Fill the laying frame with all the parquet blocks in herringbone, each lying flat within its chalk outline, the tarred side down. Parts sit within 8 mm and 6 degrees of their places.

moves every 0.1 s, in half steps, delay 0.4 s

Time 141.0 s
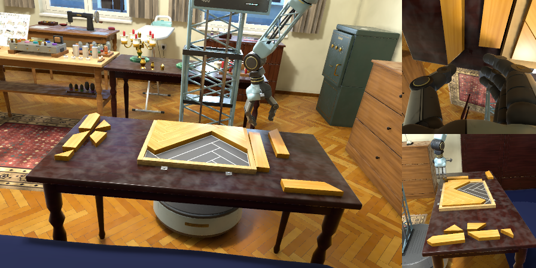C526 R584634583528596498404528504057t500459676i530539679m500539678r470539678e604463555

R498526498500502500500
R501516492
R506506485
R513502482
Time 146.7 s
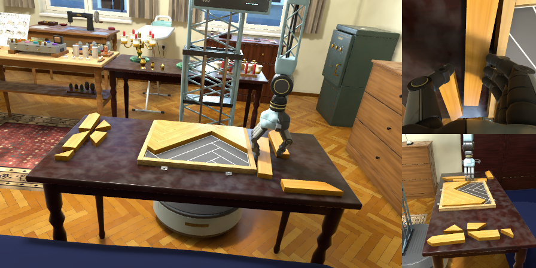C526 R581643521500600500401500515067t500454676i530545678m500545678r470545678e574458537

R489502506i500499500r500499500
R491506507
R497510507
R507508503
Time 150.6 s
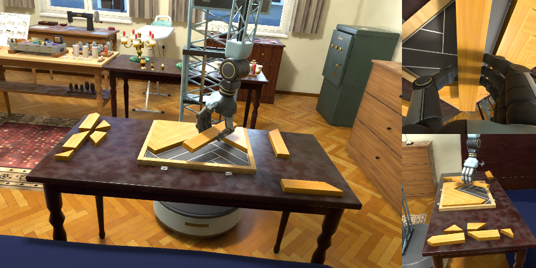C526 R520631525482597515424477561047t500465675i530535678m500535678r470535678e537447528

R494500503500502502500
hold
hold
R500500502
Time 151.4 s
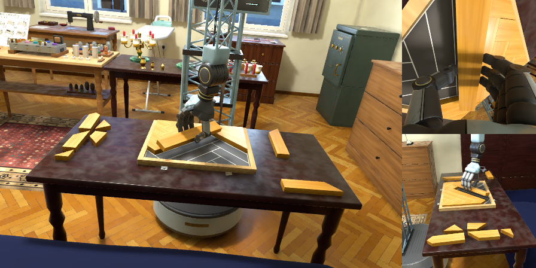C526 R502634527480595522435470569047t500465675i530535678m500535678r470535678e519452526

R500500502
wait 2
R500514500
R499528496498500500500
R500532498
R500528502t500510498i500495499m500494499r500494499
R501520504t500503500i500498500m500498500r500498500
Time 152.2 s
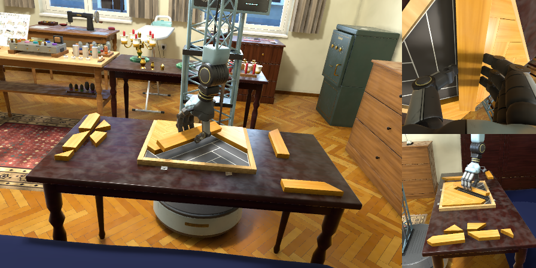C526 R502634527480595522434470569047t500465675i530535678m500535678r470535678e519452526

R503514504t500499500i500501500m500501500r500501500
R503508504
Ri500501500m500501500r500501500
Rt500497500i500503500m500503500r500503500
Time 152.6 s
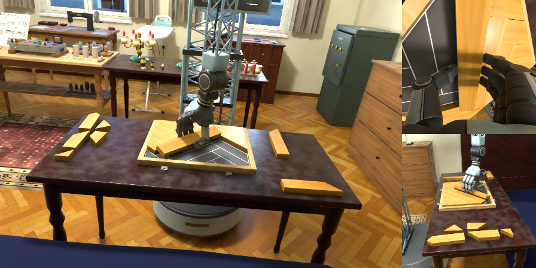C526 R502640526480596522435471570047t500465675i530535678m500535678r470535678e519458525

Rt500495500
hold
hold
R495500509
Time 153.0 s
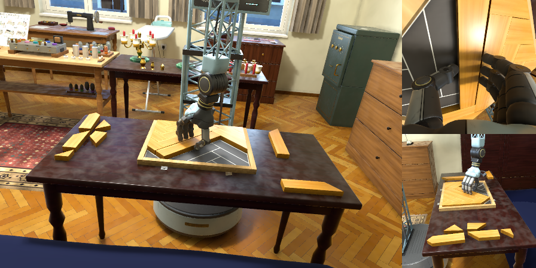C526 R503642526480596521435471570049t500464675i530536678m500536678r470536678e520459524

R492500513
R492500513
R494500513
hold
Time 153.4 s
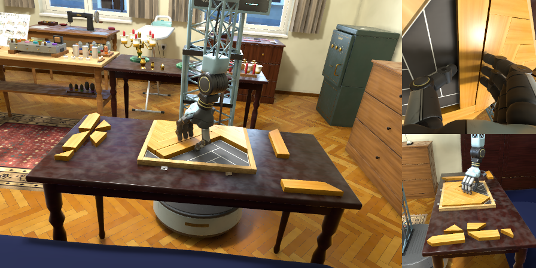C526 R502642527480596521435471570055t500460675i530539678m500539678r470539678e520459525

hold
R499502504
Rt500501501
R501498504
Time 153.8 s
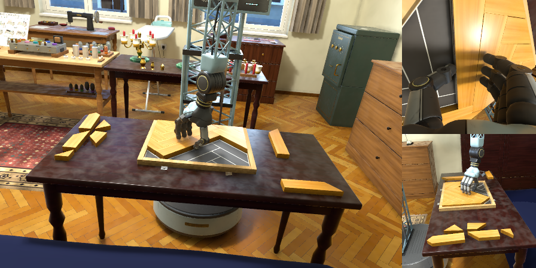C526 R501642528480596521435471570057t500458676i530539678m500539678r470539678e520459525

R504486501
R508474497500498502500t500502500
R513470492500494500500
R524474488500488498500t500500499i500501500m500501500r500501500
R545478479498474498500t500499499e533486503
R568480467495458497500e561488504
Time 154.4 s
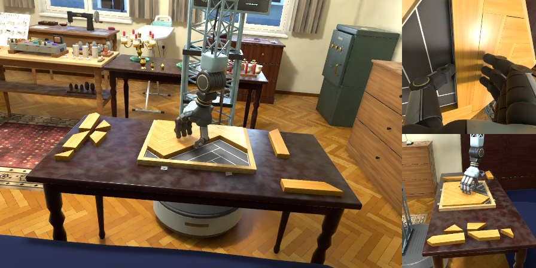C526 R501640528480596521435471570058t500458677i530539678m500539678r470539678e520458525

R592482455495444495500t500499500i500501500m500501500e566494506
R603486447497434492500e564496508
R607490445497428492500e554500508
R609492444497428492500e533504505
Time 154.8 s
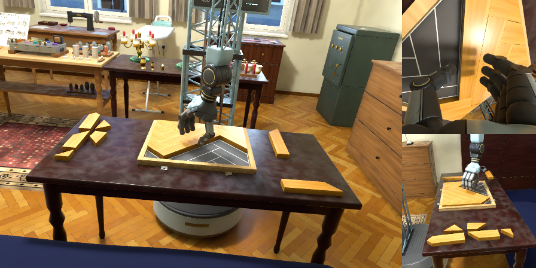C526 R506634525479596519427472563057t500459676i530539678m500539678r470539678e525452526

R609492444498428490500e506508499
R607494445500428490500e483516493
R605498445502430489500e461524486
R605502445502430489500e444536481
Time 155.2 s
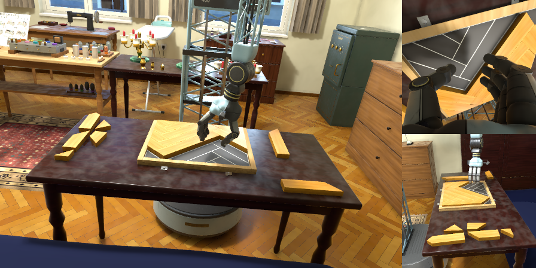C526 R527631513478597506406477523059t500458676i530540678m500540678r470539678e544448529

R605504445503430491500
R603506447503432491500
R597508448505436491500
R593510451507438491500
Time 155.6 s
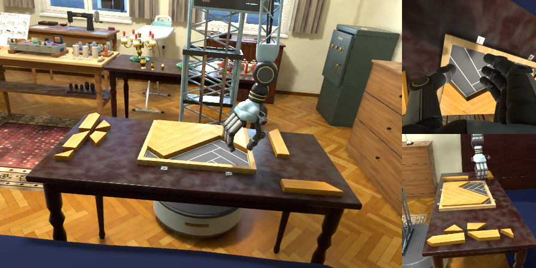C526 R551629501484599496406483471059t500458676i530540678m500540678r470539678e548447530

R589512451507440493500e453594483
R590512453505440493500e476600488
R592512455505442495500e489606492
R588514456507444495500
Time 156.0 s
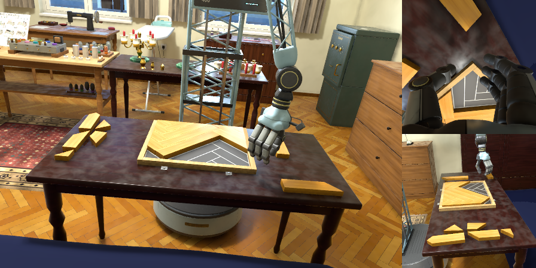C526 R573630488492599493431489428059t500458676i530540678m500540678r470539678e539455526

R579514459506450497500
R560512470504462497500
R542508483502476498500e528566508
R519504493e519540507
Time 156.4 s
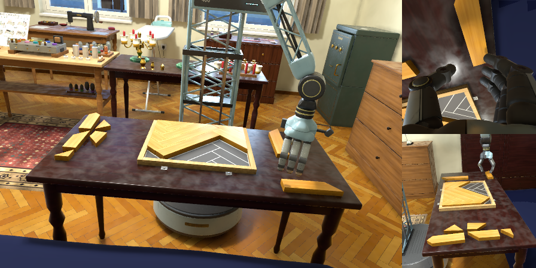C526 R593632477498600496469496405059t500458676i530540678m500540678r470539678e534471524

hold
hold
hold
R499500504500498500500
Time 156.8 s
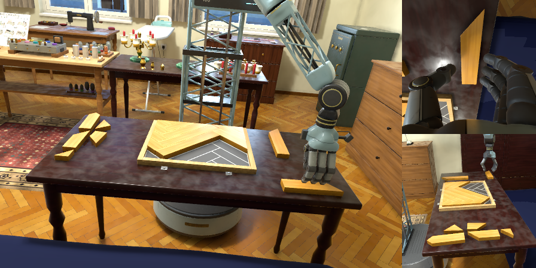C526 R606635470499600500498500400059t500458676i530540678m500540678r470539678e538486525

hold
R501516504
R499538506
R499552506498502500500
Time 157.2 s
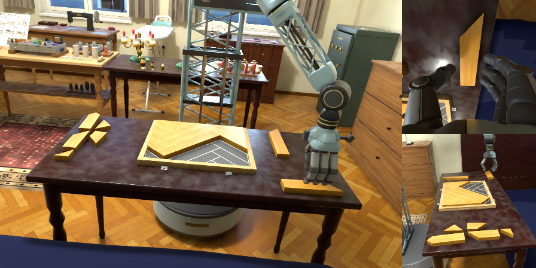C526 R607635469500600500499500400059t500458676i530540678m500540678r470539678e539486525

R499548504
R499536504
R500524502i500499500m500499500r500499500
R501514504t500504500i500496500m500496500r500496500
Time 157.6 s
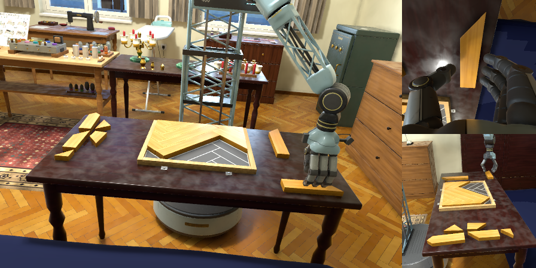C526 R607638470500600500500500400059t500458676i530540678m500540678r470539678e540489525

R501506504t500505500i500495500m500495500r500495500
Rt500505500i500495500m500495500r500495500
Rt500505500i500495500m500495500r500500499
Rt500505500i500495500m500495500r500501500
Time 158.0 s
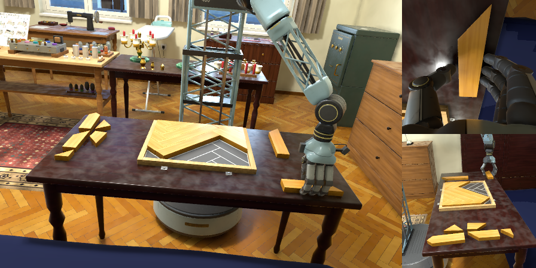C526 R607647470500600500499500400059t500458676i530540678m500540678r470539678e541496526

Ri500498500m500498500r500498500
Rt500509498i500496499m500496499r500494500
Rt500514496i500493498m500493498r500491498
hold
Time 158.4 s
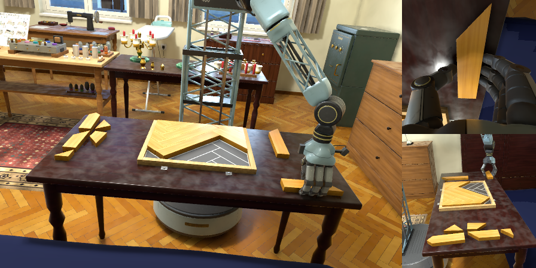C526 R606647470500600499498499400050t500462676i530535678m500536678r470535678e542497527

R500488502t500515496i500491498m500492498r500491498
R500472502
R495450507
R484436517502504500500
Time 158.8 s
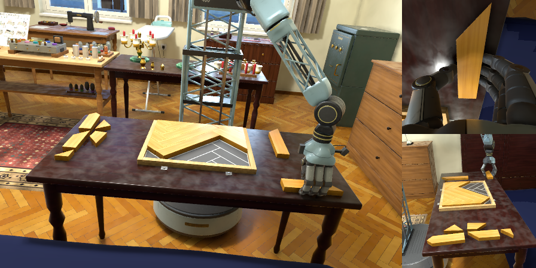C526 R607648470500600499498499400047t500464676i530534678m500534678r470534678e542497527

R464434530504512499500e462448490
R445444547508518499500e448450490
R424458567512526500500e432456493
R407472580514532500500
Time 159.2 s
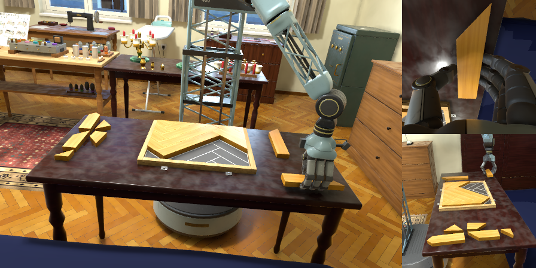C526 R606641471500600499498499400046t500464676i530534678m500534678r470534678e540492526

R398484585514536498500
R397492589514538496500e401480504
R397498589515538496500e402486508
R397504589515536496500
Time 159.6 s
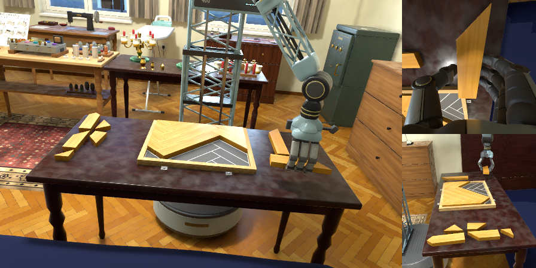C526 R593630482501600505483505402046t500464676i530534678m500534678r470534678e529475524

R396510587513536494500
R396516587513538494500
R404518584513534494500e396522521
R413520577511530494500
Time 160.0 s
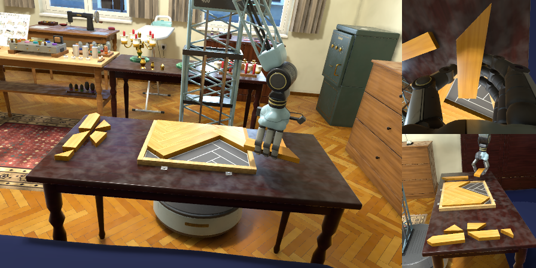C526 R571628500507599514457515411046t500464676i530534678m500534678r470534678e510464524

R433518561507522495500
R450514544506516497500
R472508525
R490504512500502500500
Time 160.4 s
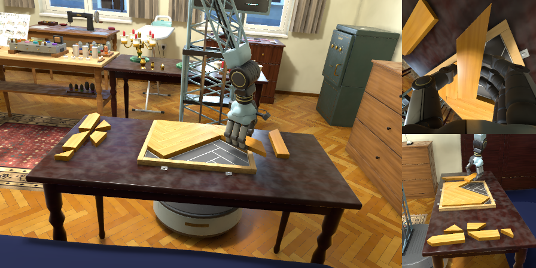C526 R548632520517597519435526428046t500464676i530534678m500534678r470534678e486461529

hold
hold
R500514500
R502526500
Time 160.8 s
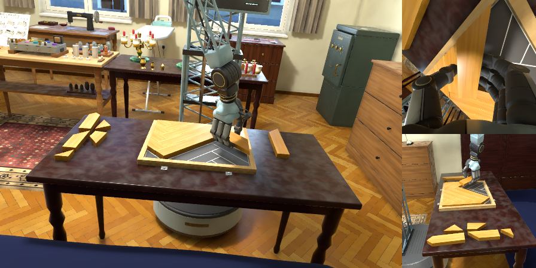C526 R541634526521596520431529434046t500464676i530534678m500534678r470534678e479463532

R502532502
R501528504t500511497i500494499m500494499r500494499e498542498
R502520512t500504500i500498500m500498500r500498500
R505512517t500499500i500501500m500501500r500501500
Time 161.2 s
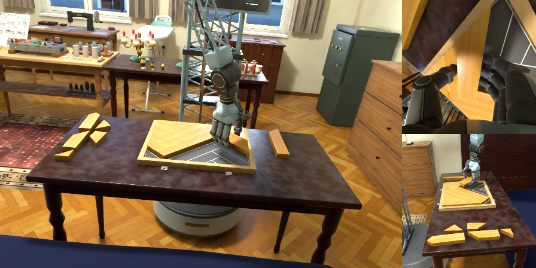C526 R541637525521596520431529434046t500464676i530534678m500534678r470534678e479465531

R502506514
R499506508t500499500i500501500m500501500r500501500
Ri500501500m500501500r500501500
Rt500497500i500503500m500503500r500503500
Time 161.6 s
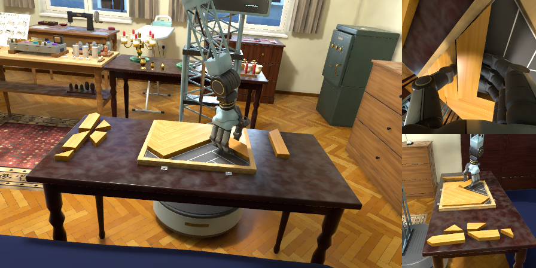C526 R542641527521596520431529434048t500464676i530535678m500535678r470534678e481468531

Rt500496500
Rr500503500
R503500504
R505500507i500501500m500501500
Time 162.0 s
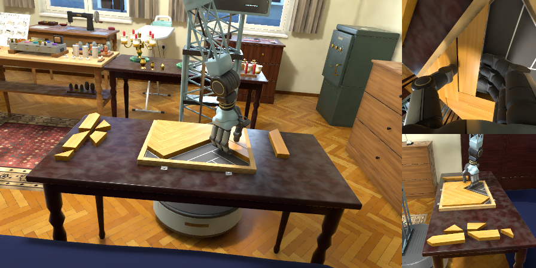C526 R542642528521596520431529434050t500462676i530536678m500536678r470536678e482469530

R508500511
R508500511
R508500511
hold
hold
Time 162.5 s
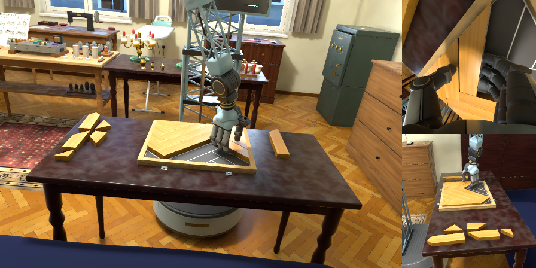C526 R543641528521596520431529434056t500459676i530538678m500538678r470539678e483468530

hold
R498486502r500499500
R496472501m500499500
R498470500498504500500
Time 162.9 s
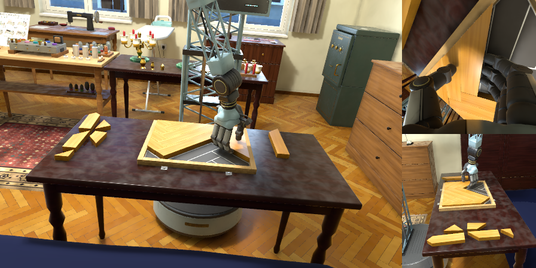C526 R543641529521596520431529434058t500459676i530540678m500540678r470540678e485467529

R505478503498512500500t500499500i500501500m500501500r500501500
R515484508498526502500m500501500r500501500
R522488513499540504500
R527490516499550504500
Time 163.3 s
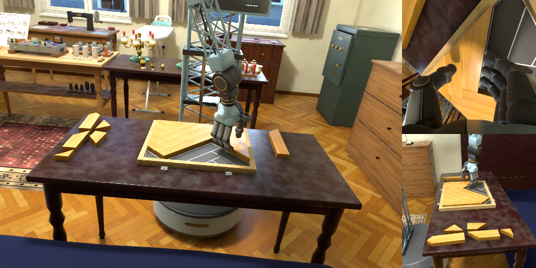C526 R543637529521596519430528434057t500459676i530539678m500539678r470539678e484463530

R527494518499554504500
R529496520499558504500
R531496519497560505500e607490495
R533498519497564507500
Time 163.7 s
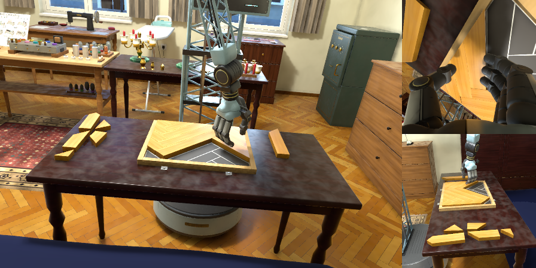C526 R546633530523596514417527451058t500458676i530540678m500540678r470540678e493457529

R531496519499568506500
R533496519501570506500e592500508
R535496519501570506500e608500515
R537498518501568506500e615500522
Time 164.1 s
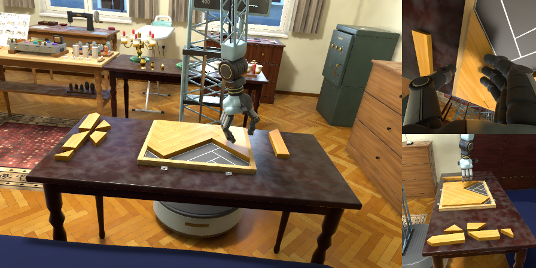C526 R553632533524597502403524491058t500458676i530540678m500540678r470540678e520450527

R535498519501564506500e605502526
R531498515501560506500e602500530
R529498514501556504500e603502536
R530500513503554504500e602504542
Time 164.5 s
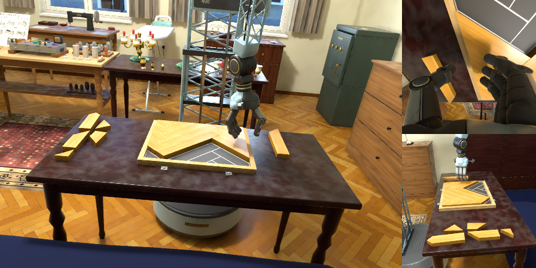C526 R561631537518598491414520547058t500458676i530540678m500540678r470540678e551448531

R530500513503554504500e594506546
R529500514503556504500e584506545
R529500514503560504500e569508542
R531502515505562503500e557508538
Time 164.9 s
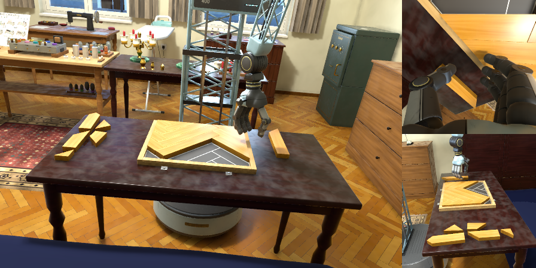C526 R567631539511599487441517579058t500458676i530540678m500540678r470540678e575448539

R533502515504564501500e545502531
R533502515504566501500e530502522
R533504515504568499500e516502512
R535506517504570499500e505504503
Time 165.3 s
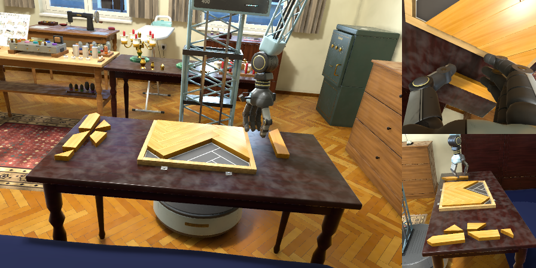C526 R573631542503599487480513597058t500458676i530540678m500540678r470540678e593448551

R535504517504570499500e495502497
R535504515504570497500e486502488
R535506517504572497500e478504479
R535506517505572495500e474504474
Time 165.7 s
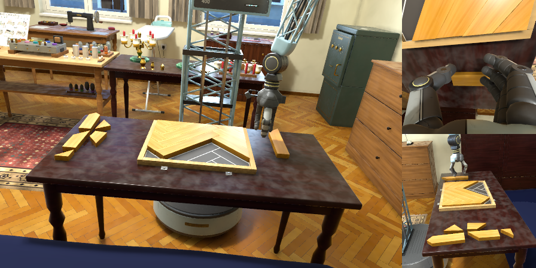C526 R579631544499599490523510597058t500458676i530540678m500540678r470540678e601448556

R535506515503570495500e474506474
R533508517503570495500e471508472
R533508517501570496500e474510474
R531508515501566496500e476510475
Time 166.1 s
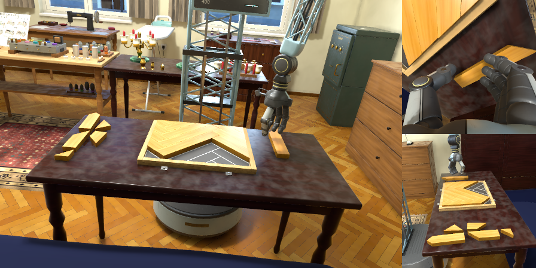C526 R588632548496600495574506567058t500458676i530540678m500540678r470540678e603447559

R529506516501558494500e478510477
R522506513499544496500
R516504510500530498500
R509504507500516498500
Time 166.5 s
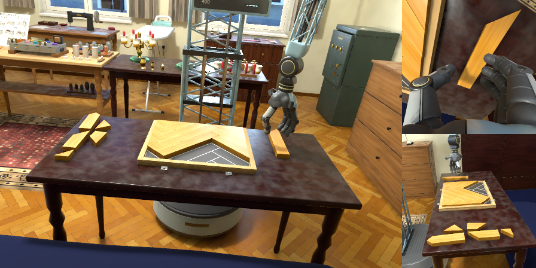C526 R595633550498600499598502522058t500458676i530540678m500540678r470540678e603448558

R505502503500506498500
hold
hold
R501524504
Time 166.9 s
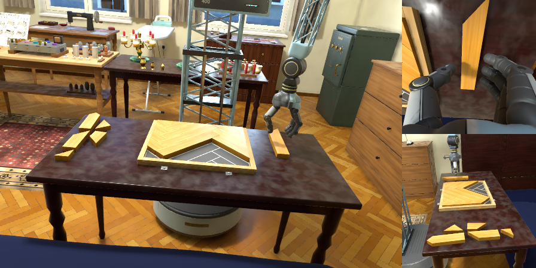C526 R599634552499600499600501498058t500458676i530540678m500540678r470540678e604448559

R501548504502500500500
R501558504e483562468
R501552504e486556474
R499538504e489544482
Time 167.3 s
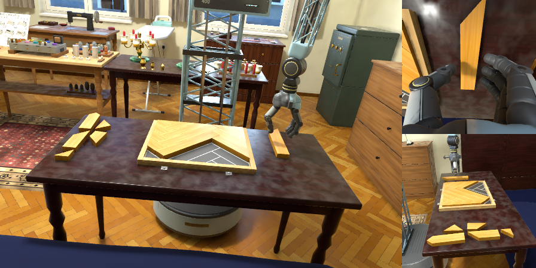C526 R599636552500600499600500497058t500458676i530540678m500540678r470540678e604450559

R500524502t500502500i500498500m500498500r500498500
R498512502t500505500i500495500m500495500r500495500
Rm500495500
R499502504t500505500i500495500m500495500r500495500
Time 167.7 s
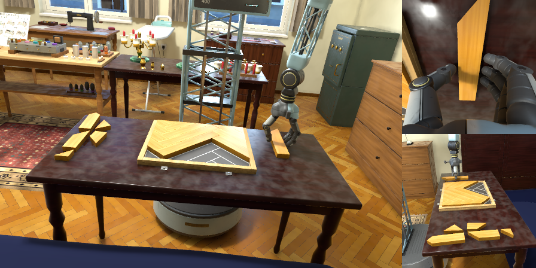C526 R599645552500600500600500497058t500458676i530540678m500540678r470540678e605459557

R501502504t500505500i500495500m500495500r500495500
Rt500503500i500499500m500499500r500499500
Rt500508498i500497499m500497499r500497499
Rt500514496i500495498m500494498r500494498
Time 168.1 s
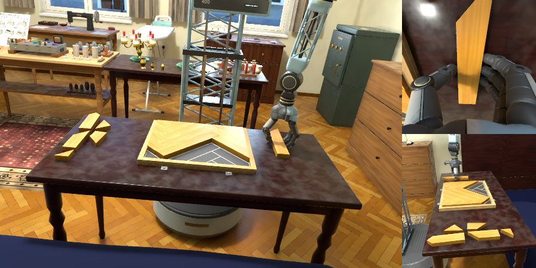C526 R599648552500600500600500497051t500462676i530536678m500536678r470536678e606462557

Rt500515496i500493498m500493498r500493498
R500498502t500515496i500492498m500492498r500492498
R498484502i500492499
R498466502
R492448499500494498500
R481436497500488498500
